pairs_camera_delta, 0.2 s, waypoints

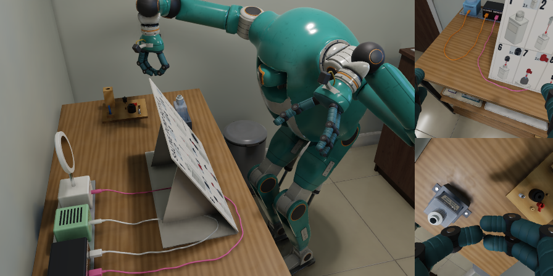R -184 -218 1348, 1 84 54, -86 -27 44, 0, tips 0 -10 129, 12 5 130, -12 6 131. L 214 -11 898, -67 74 -1, -50 -44 75, 126, tips 0 75 145, 12 -74 147, -12 -74 147. Base. Camera 1542, -2 -84 -55

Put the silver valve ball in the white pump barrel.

R: position x=+45 y=+16 z=-12 rotation rx=+0.3 ry=+7.1 rz=+4.0 grip=+1 thumb thumb_x=+0 thumb_y=+0 thumb_z=-1 index index_x=+0 index_y=+0 index_z=+0 middle middle_x=+0 middle_y=-1 middle_z=+0 | L: position x=+0 y=+1 z=+1 rotation rx=+0.1 ry=+0.1 rz=+0.0
